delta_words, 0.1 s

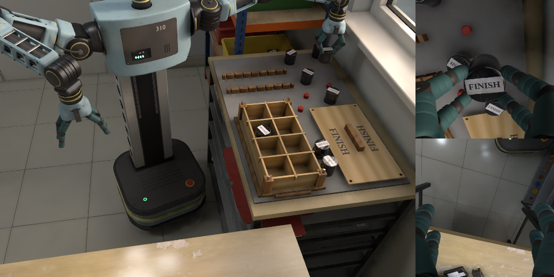R -354 773 752, 0 100 0, 91 0 42, 112, tips 19 -66 131, 19 66 131, -19 66 131, -19 -66 131. L 502 811 1285, 1 100 0, 100 -1 -6, 35, tips 19 25 130, 19 -26 131, -19 -24 131, -19 24 130. Base. Camera 980, 1 72 69, 100 -2 0

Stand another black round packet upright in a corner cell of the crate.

R right 0 tipaway 0 L left 40 up 6 near 58 ccw 2 tipleft 1 close 15t500490497i500516495m500515495r500486496 B500500500
